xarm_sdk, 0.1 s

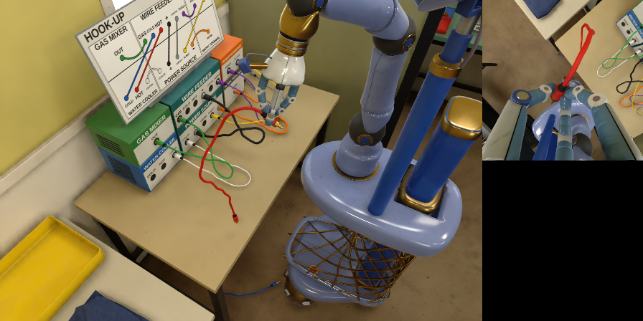R 227 342 1398, 12 25 -96, 37 -91 -19, 9, tips 0 -19 149, 7 6 146, -3 8 145. Base. Camera -29 849 1911, 36 -53 -76, -85 -52 -4
arm.set_servo_cartesian([226.8, 342.0, 1397.5, -168.6, -11.7, 19.6])
arm.set_gripper_position(51)
arm.move_thumb(0.0, -19.3, 149.4)
arm.move_index(7.0, 6.4, 146.0)
arm.move_middle(-2.7, 7.6, 145.5)
base.move(0.0, 0.0, 0.0)

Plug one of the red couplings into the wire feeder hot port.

arm.set_servo_cartesian([241.6, 333.3, 1413.5, -172.9, -17.8, 39.3])
arm.set_gripper_position(247)
arm.move_thumb(0.0, 18.6, 125.9)
arm.move_index(-26.9, -21.6, 104.1)
arm.move_middle(28.6, -16.3, 110.3)
base.move(0.0, -0.2, 0.0)
